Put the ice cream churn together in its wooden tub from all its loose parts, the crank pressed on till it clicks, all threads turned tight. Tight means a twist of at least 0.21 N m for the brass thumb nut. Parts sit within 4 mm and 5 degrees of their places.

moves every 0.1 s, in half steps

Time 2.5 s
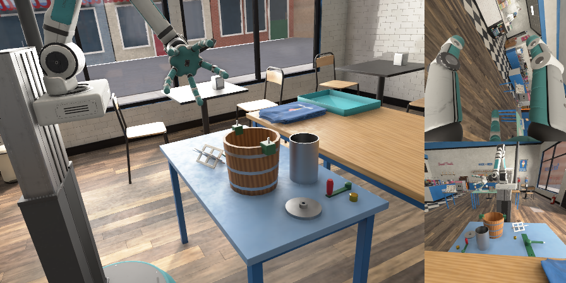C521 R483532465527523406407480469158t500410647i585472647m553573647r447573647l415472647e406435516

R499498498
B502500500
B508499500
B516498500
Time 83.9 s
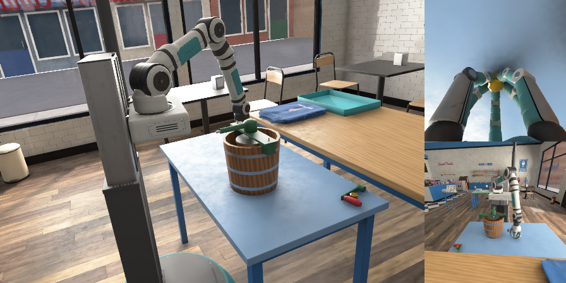C521 R526664611500600499400500492022t500481646i518495646m511516646r490515646l483494645e496509580

R499454498
R498430493500498500500
R496410486500494500500
R494396477500490500500
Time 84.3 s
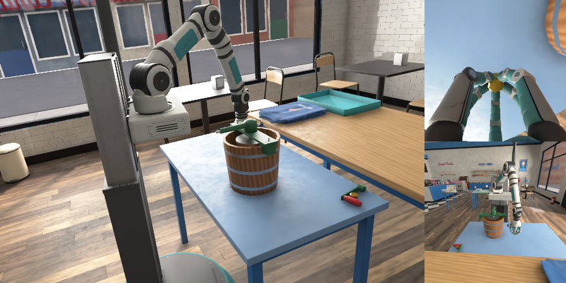C521 R525647610500600500401500489022t500481646i518495646m511516646r490515646l483494645e493497575

R493390469499488502500m487480485r512482486l519508487
R489390466500488500500
R489390466501486498500
R490388464502486499500
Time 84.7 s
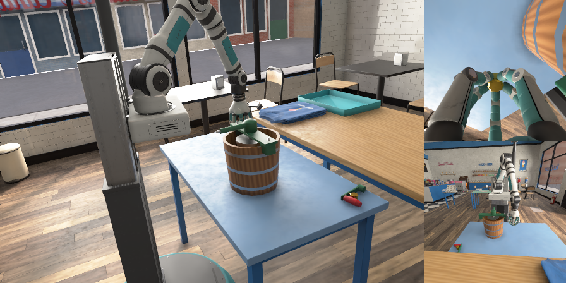C521 R523623603501600500402501479022t500481646i518494646m511516646r490515645l483494645e484478563

R492388464502486499500
R491390462503486497500
R490394457504488495500
R485412439501490498500
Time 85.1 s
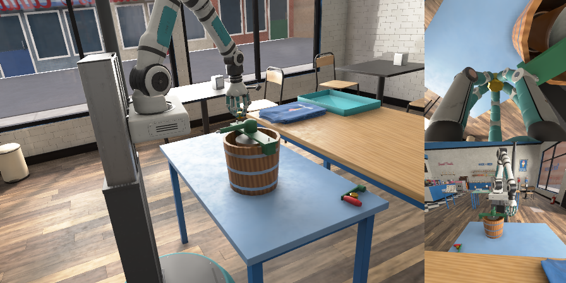C521 R521600594504600504405505469022t500481646i518494646m511516646r490515645l483494645e470463547

R478434420498494501500
R478464414494498505500m488479486r511482487l518509488
R482490421494500507500
R489516453
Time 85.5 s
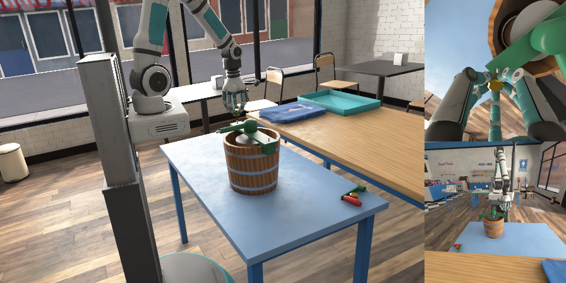C521 R517594577501600501405501468022t500481646i518494646m512516646r490515645l483494645e461457535

R497530482
R499524496
hold
hold
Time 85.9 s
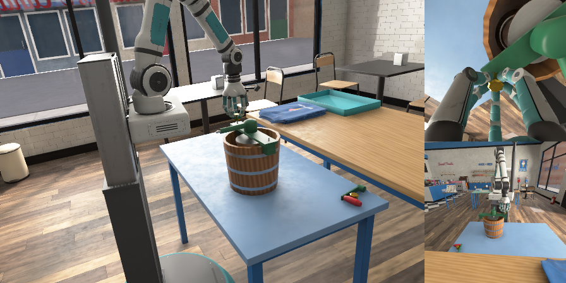C521 R517599576500600500405501468022t500481646i518494646m512516646r490515645l483494645e463458536

hold
R500498500
R499502502499500502500
R500508500
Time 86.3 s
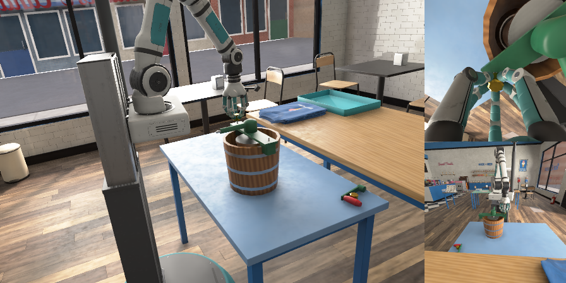C521 R517599577500600500405500468022t500481646i518494646m512516646r490515645l483494645e464459537

R500510500
R501514498
R499516498
hold
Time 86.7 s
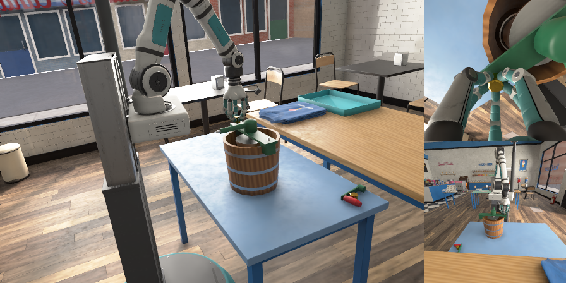C521 R517602576500600500405500468022t500481646i518494646m512516646r490515646l483495645e466460539

hold
R498502499
R498502499500500500500
hold
hold
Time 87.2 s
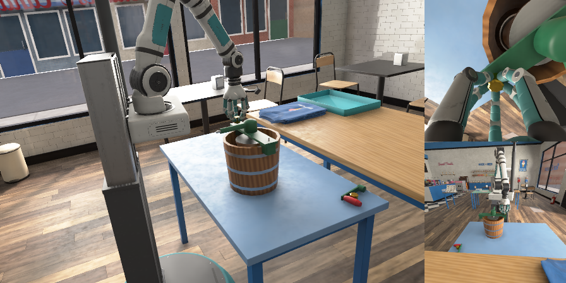C521 R517602576500600499405500468022t500481646i518494646m512516646r490515645l483495645e466460539

R498502499500544500500t501519489i475508482m485476481r513478484l522509485
R498502499500586500500t501524485i469510476m481471475r516473478l528511479
R498502499502602501500t501524484m480471474r516473477l528511478
R498502499502604501500t501524484i468511475r516473477
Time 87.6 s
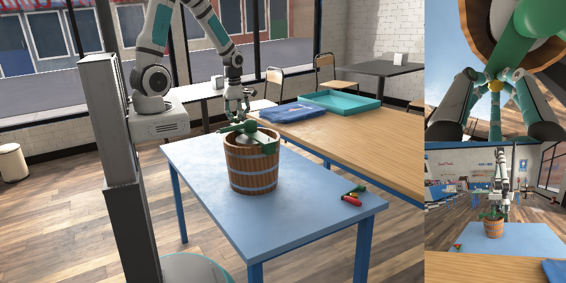C521 R517602576500600500402500518021t500482646i518494646m512516646r490515645l484495645e466460539

R498502499500606500500t501524484
R498502499500606500500t501525484i467511474m480470473r517472476l529512477
R496500499500604500500t501525484
R496500499500604500500
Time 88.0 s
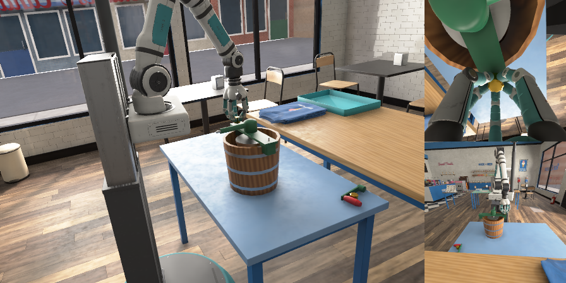C521 R517602576500600500443500582021t500482646i518494645m511516646r490515645l484494645e466460539

R496502499502604501500
R496500499502604501500
R498500501500606500500
R498500501500606500500
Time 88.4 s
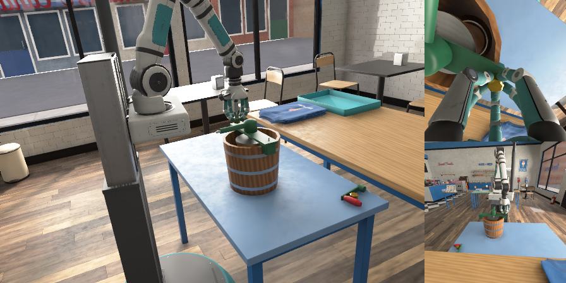C521 R517602576499600500517500599021t500482646i518494645m511516645r490515645l483494645e466460539

R498500501500604500500
R498500501500604500500t501525484i468511474m482470473r517472476l529513477
R498500501501604498500
R498500501502604499500
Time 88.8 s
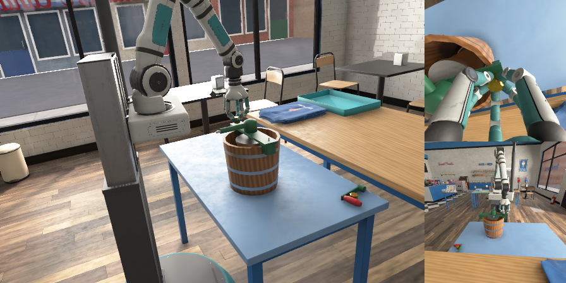C521 R517602576500600500581500558021t500482646i517494645m511516645r490515645l483494645e466460539

R498500501502606499500
R498500501500606500500
R499500502500604500500
R499500502500604500500t501525484m482469473
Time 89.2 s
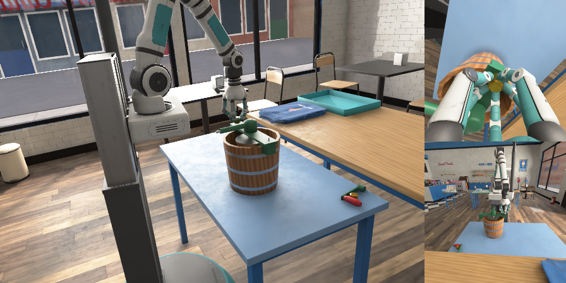C521 R517602576500600500599500484021t500482646i517495645m511516645r489515645l483494645e466460539

R499500502501604498500
R499500502501604498500
R499500502502604499500
R499500502502606501500
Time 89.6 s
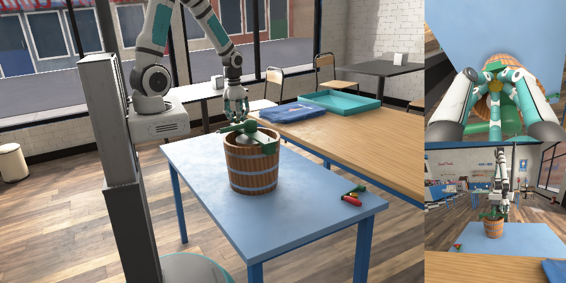C521 R517602576500600500559500419021t500482646i517495645m511516645r490515645l483495645e466460539

R500500500500606500500
R500500500500604500500
R500500500500604500500
R500500500500604500500
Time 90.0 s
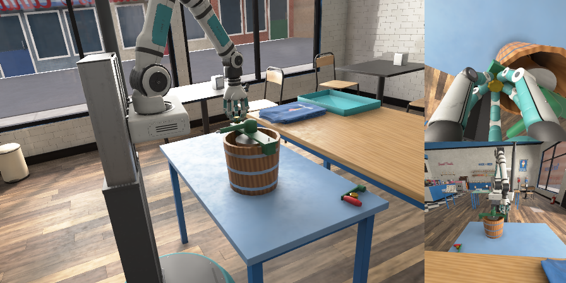C521 R517602576500600500485500401021t500482646i518495645m511516645r490515645l483495645e466460539

R500500500500604500500
R498500499500578500500
R498500499500536500500t501525484i468510475m483468473r516471476
Rt501525484
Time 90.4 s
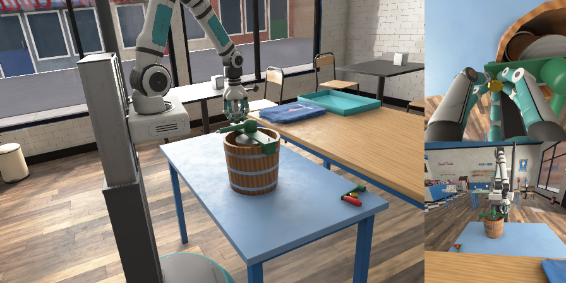C521 R517602576500600500436500423021t500482646i518495645m511516645r490515645l483495645e466460539

Rt501525484
Rt501524485i469510477m482470475r516473478l527512479
Rt501512494i484506491m491484490r508485491l514506492
R498498499t500499500i499500500m500499500r500499500l501500500
Ri501500500m501500500r499500500l499500500
Rr499500500
R501500498500474500500t500500499i500500499m500500499r500500499l499500499
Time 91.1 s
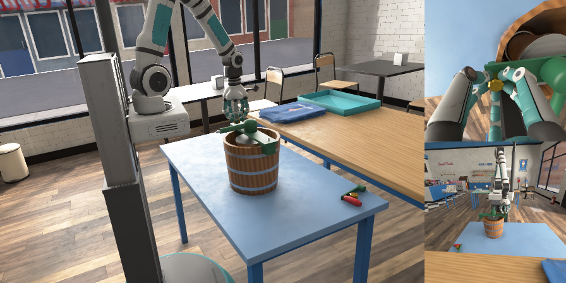C521 R517602577500600500436500423025t500480646i520494646m513518647r489517646l482494646e466460539

R501500498500430500500t500499499i500500499m500500499r499500499
R499498498500404500500t500494500i504498499m502503499r497504499l495499500
R499498498502396501500t500493501i507497500m504505500r496506500l492498501
R499498498502394501500t500494501r495507500l492498501
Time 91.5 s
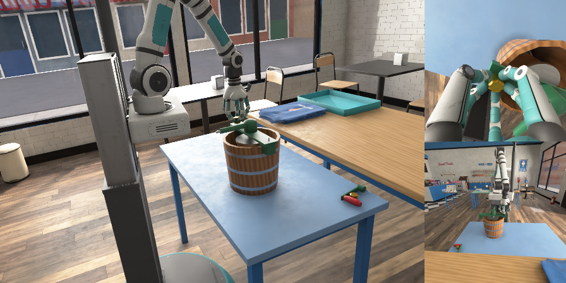C521 R517602577500600500494500400033t500475646i523493645m514520646r486519645l478493645e466460539

R499498498501396498500i504498501m502503501r497504501l495498501
R499498498501396498500i501499501r499501501
R499498498500394500500i500500501
R499498498500394500500
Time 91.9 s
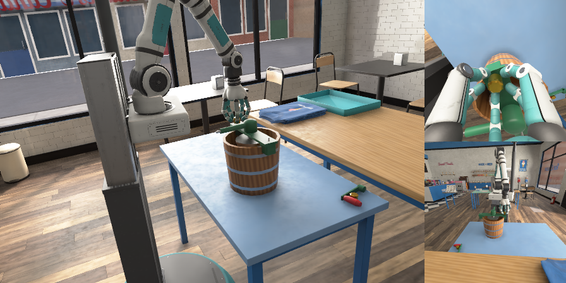C521 R517602577501600500567500426040t500473646i527491646m517523647r483523646l473491646e466460539

R499498498500396500500
R499498498500396500500
R499498498500396500500
R499498498500396500500
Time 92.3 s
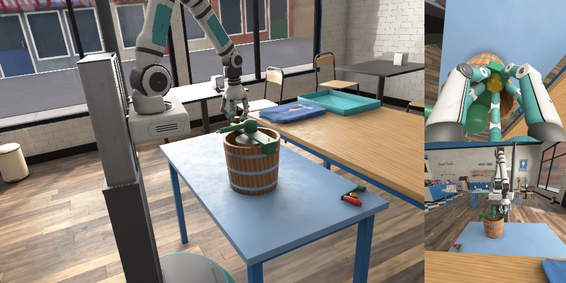C521 R517602577501600500600499496040t500473646i527491647m517523647r484523647l473491646e466460539

R499500498500396500500
R499500498500394500500
R499498498500394500500
R499498498500396500500
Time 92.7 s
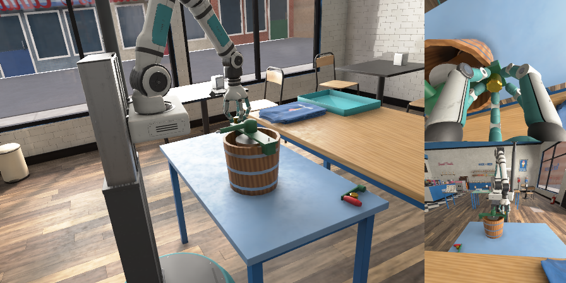C521 R517602577500600501573500568040t500472646i527491647m517523647r484523647l473491646e466460539

R501498498500396500500
R501498498500394500500
R499498498500394500500
R499498498500396500500
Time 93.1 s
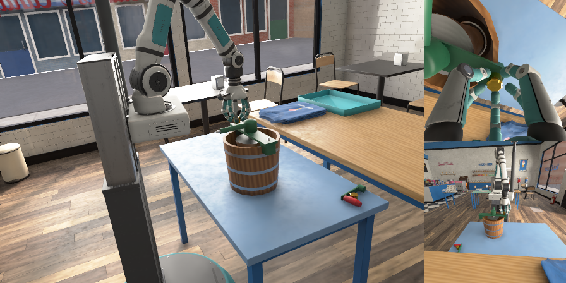C521 R517602577499600500503500600040t500472646i527491647m517523647r484523647l473491646e466460539

R499498498500396500500
R499500498500396500500
R497500497500396500500
R499498498501394498500
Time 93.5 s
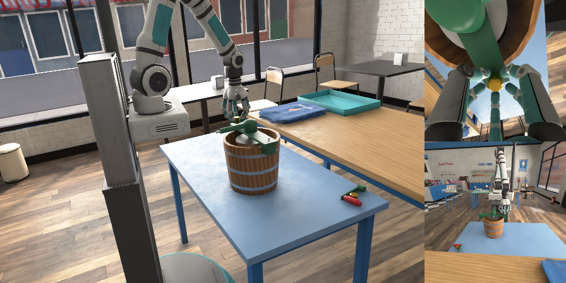C521 R517602577499600500431500572040t500472646i527491647m517523647r484523647l473491646e467460539

R499498498501394498500
R499498498500396500500
R499498498500396500500
R499498498500396500500
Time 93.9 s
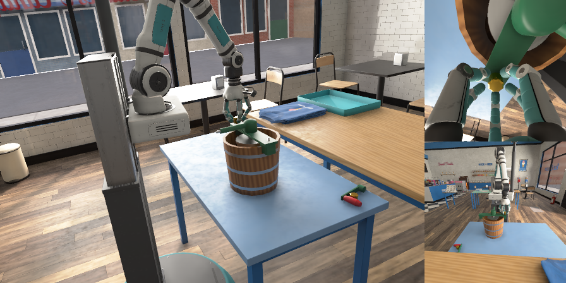C521 R517602577500600499400500501040t500472646i527491647m517523647r484523647l473491646e466460539

R499498498500408500500t500502500i497501500m499498500r501498500l502501500
R499500498500448500500t500505500i495502500m497496500r503496500l504502500
R499500498502484501500m497496500
Rt500505500i495502500m497496500r503496500l504501500
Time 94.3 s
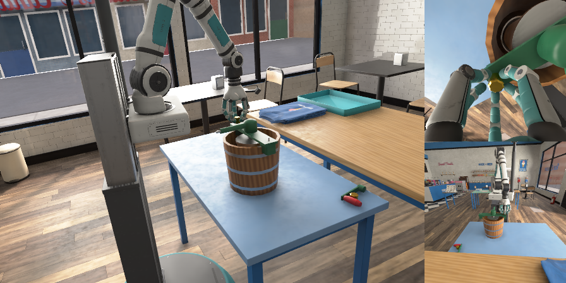C521 R517602577500600500409500459033t500476646i523493647m515520647r486520647l476493646e466460539

R499498498500514500500t500505500i495501500m497496500r503496500l505501500
R499498498500554500500i496501500m497496500r503496500
R498500499500588500500t500502499i495501498m498497498r502497498l503501498
R499500498500602500500t500508495i487505492m492489492r507490493l511504493
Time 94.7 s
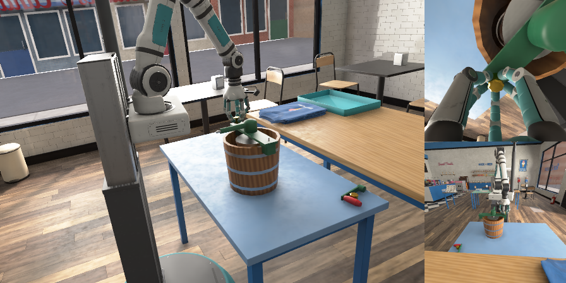C521 R517602577500600500400500494025t500480647i520493647m513517647r488516647l480493646e466460539

R499498498500604500500t500514491i479507486m487483486r511484487l518506488
R498498499500606500500i481507487m488484488r510485489l516505490
R498496499500606500500t500518489i475509483m485479484r513481485l521507486
R498494499500604500500t500521487i472510479m484476481r515478482l524509483
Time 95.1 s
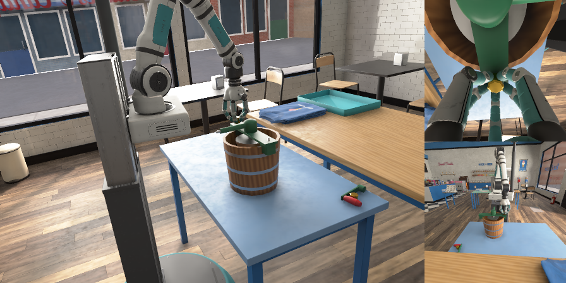C521 R517603576500600500426500567022t500481645i518493646m511516645r490515644l483494644e467460539

R496494499500604500500t500522486i470511477m483475479r516477480l526509481
R496494499500606500500i470511478r516477481
R496494499500606500500m484475480
R496494499500604500500l525510482
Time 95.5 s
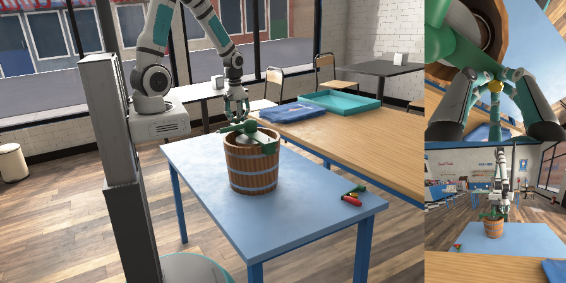C521 R517603576500600500496500600021t500481645i518493645m510516645r490514644l483494644e467460539

R496494499502604501500
R496494499502606501500
R498494501500606500500
R498494501500604500500
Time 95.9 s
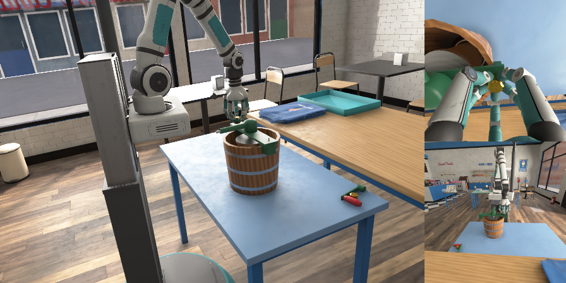C521 R517603576500600500568500573021t500481645i518494645m510516645r489514644l483494644e467460539

R498494501500604500500
R498494501501606498500
R498494501501606498500i471510479m486474480r516477481
R498494501502604501500
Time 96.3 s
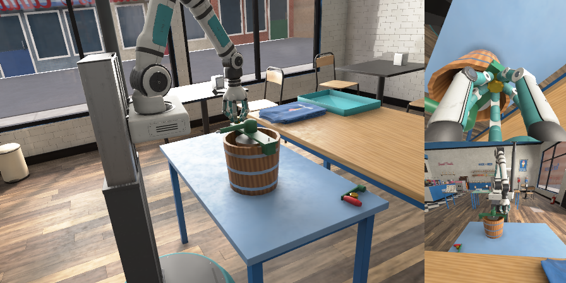C521 R517603576500600500600500502021t500482645i518494645m510516645r489515645l483494644e466460539

R499494502502604501500
R499494502500606500500
R499494502500606500500
R499494502501604498500
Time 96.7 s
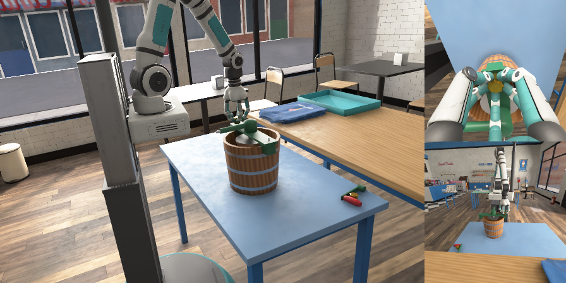C521 R517603576500600500572500430021t500482645i518494645m510516645r490515645l483494644e467460539

R499494502501604498500i472510479m487474480r515477482
R499494502501606498500
R499494502500606500500
R500494500502604501500
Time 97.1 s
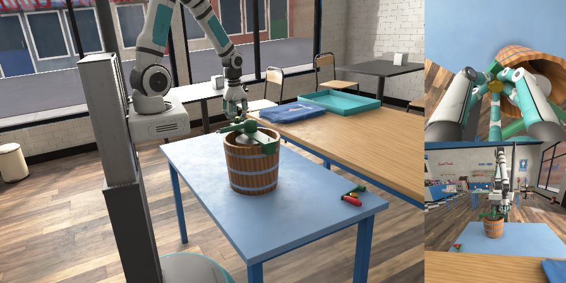C521 R517603576500600499501499400021t500482645i518494645m511516645r490515645l484495644e467460539

R500494500502604499500
R500494500501602498500
R500492500500570500500t500520487m486473480r514477482l524508483
R501492498500528500500
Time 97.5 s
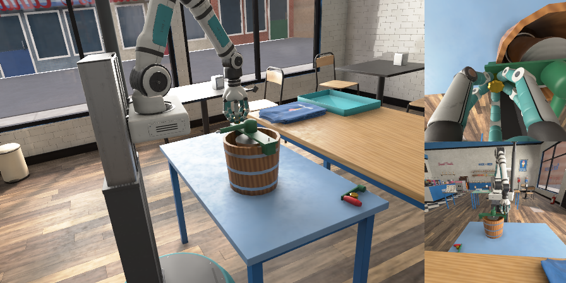C521 R517603577500600500437500422021t500482645i518494645m511516645r490515645l484495644e467460539

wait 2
Rt500518489i475508483m487478484r511480486l521507486
Rt500508496i489504494m495490494r505491495l509503495
Rt500499500i500500501m500499500r501500500l501500500
R500492500500492500500i501500500m501500500r500501500l499500500
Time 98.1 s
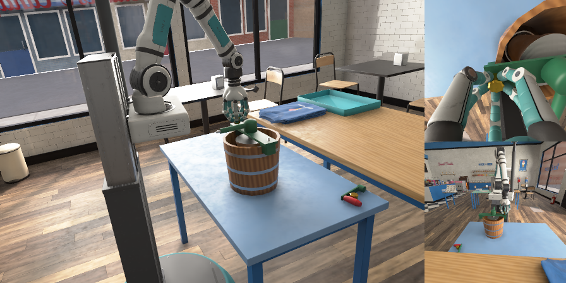C521 R517603577500600499436500423023t500481645i519494646m512517646r489516645l483494644e467460539

R501492498500456500500
R499496498500416500500t500499500i500500499m500500499r500500499l500500499
R499498498500398500500t500498500i501499499m501500499r499501499l499500499
R499498498502396501500t500496500i504498499m502503499r498503499l496500499
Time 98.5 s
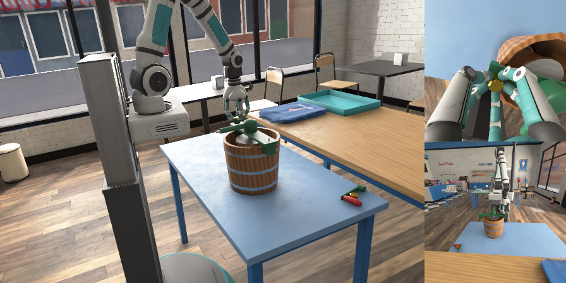C521 R517602577500600499483499402027t500479645i521494646m513519646r488518646l481493644e466460539

R499498498502396501500
R499498498500396500500i503499500m501502500r500502499
R499498498500394500500t500498500i502499501m501501501r499501500l499499501
R499498498500394500500t500497501i502499501m501501501r498502501l498499502
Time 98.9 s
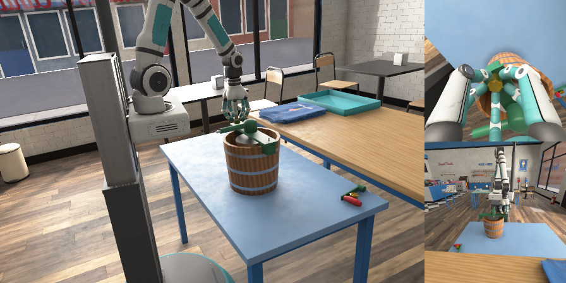C521 R517602577500600500558500418033t500476645i524492645m515521645r486520645l478493644e466460539

R499500498500396500500t500497501l497499502
R499500498500396500500t500497501i502500501m501501501r498502502l497499502
R499498498500396500500
R499498498500396500500l498499501
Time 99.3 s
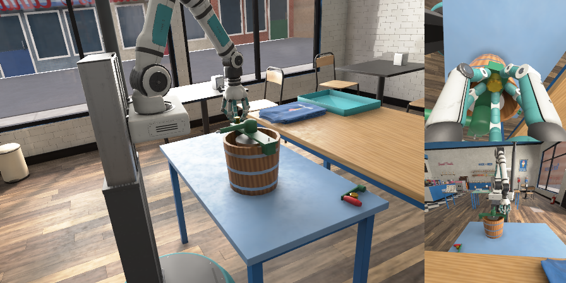C521 R517602577500600500599500484038t500473646i526492647m516522647r484522646l475492646e466460539

R499498498500394500500
R499498498500394500500
R499498498500396500500
R499498498500396500500
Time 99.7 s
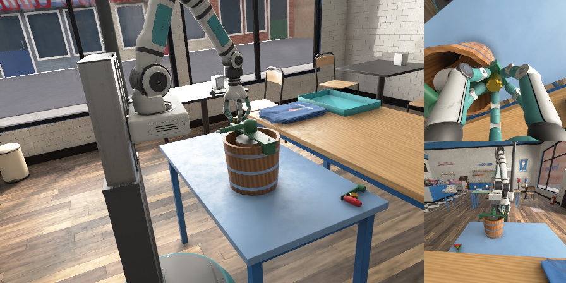C521 R517602577500600500581500559039t500472646i526492647m516522647r484523647l474491647e466460539

R499498498500396500500
R499498498500396500500
R499498498500394500500
R499498498500394500500
